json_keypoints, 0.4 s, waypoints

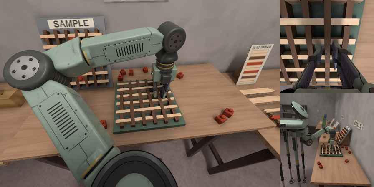R 561 -139 54, 1 0 -100, -1 -100 0, 24. Base. Head -7 47. Camera 235 -10 416, 68 -8 -73, -12 -99 0
{"arm": {"points": [560.5, -138.7, 174.2, 561.6, -116.5, 54.2, 561.3, -160.9, 54.2]}, "base": [0.0, 0.0, 0.000], "head": [-0.123, 0.819]}

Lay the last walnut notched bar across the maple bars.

{"arm": {"points": [559.9, -135.7, 179.3, 560.9, -112.0, 59.3, 560.7, -159.4, 59.3]}, "head": [-0.125, 0.819]}
